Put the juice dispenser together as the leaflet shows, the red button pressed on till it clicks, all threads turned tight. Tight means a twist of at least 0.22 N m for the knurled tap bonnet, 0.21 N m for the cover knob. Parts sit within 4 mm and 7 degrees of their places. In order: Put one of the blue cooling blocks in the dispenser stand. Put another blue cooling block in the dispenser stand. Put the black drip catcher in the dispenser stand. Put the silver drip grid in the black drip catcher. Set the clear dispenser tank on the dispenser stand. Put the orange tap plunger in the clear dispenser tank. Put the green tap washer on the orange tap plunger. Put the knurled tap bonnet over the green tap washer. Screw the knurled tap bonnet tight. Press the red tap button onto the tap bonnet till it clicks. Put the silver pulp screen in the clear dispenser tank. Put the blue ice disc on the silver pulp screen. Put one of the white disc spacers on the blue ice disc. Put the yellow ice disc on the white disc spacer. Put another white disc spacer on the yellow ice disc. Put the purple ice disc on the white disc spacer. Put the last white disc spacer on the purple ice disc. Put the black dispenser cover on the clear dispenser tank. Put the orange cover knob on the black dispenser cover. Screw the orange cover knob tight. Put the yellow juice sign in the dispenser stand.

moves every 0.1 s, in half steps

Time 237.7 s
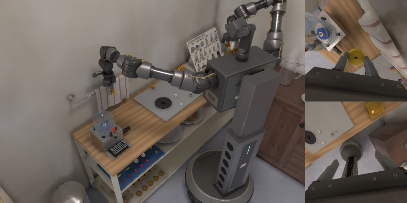C541 R628733644500600500590500543110e689642642 L421766578501600500518500598047e465691537

hold
hold
hold
L500498500
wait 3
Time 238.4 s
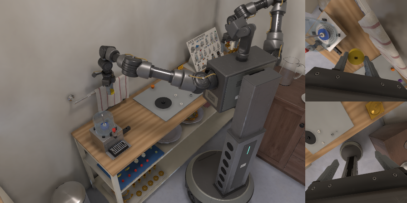C541 R628733644500600500590500543110e689642642 L420765577500600500518500598047e465690538

B500500505
B500500519
L499500497 B500500537
R497498498 L497502493 B500500551
